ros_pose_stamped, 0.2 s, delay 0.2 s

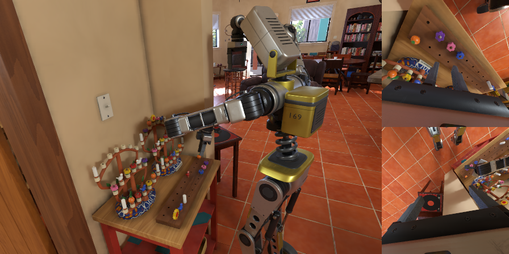R 327 -97 1329, 0 0 -100, 0 100 0, 110. L 377 155 892, 15 23 -96, -83 55 0, 31. Base. Camera -334 864 1456, 68 -62 -38, -69 -72 -6
right_pose: {position: {x: 0.3273, y: -0.0974, z: 1.3288}, orientation: {x: 0.000, y: 1.000, z: 0.000, w: 0.001}}
right_gripper: {position: 0.1100}
left_pose: {position: {x: 0.3770, y: 0.1550, z: 0.8917}, orientation: {x: -0.469, y: 0.873, z: 0.065, w: 0.120}}
left_gripper: {position: 0.0313}
base: {forward: 0.0000, left: 0.0000, turn_left: 0.000}

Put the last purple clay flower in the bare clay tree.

right_pose: {position: {x: 0.3272, y: -0.0973, z: 1.3288}, orientation: {x: 0.000, y: 1.000, z: 0.000, w: 0.000}}
left_pose: {position: {x: 0.3735, y: 0.0990, z: 0.8570}, orientation: {x: -0.462, y: 0.877, z: 0.061, w: 0.117}}
